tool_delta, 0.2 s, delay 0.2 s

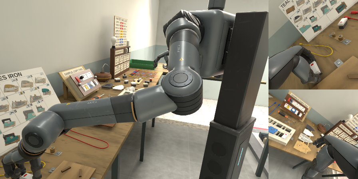R 227 232 1361, 1 100 -1, -88 2 47, 96, tips 17 -13 122, 29 106 123, 6 107 125, -18 107 121. L -302 432 433, 0 100 0, 94 0 -33, 42, tips 16 -12 124, 26 -71 125, 6 -70 126, -13 -40 67. Base. Camera 463, 2 30 95, 100 -6 0

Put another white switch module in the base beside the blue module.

R500500500t500500500i500500500m500500500r500500500 L500500480500500500483t502479496i499508498m500509496r500500497 B500500500
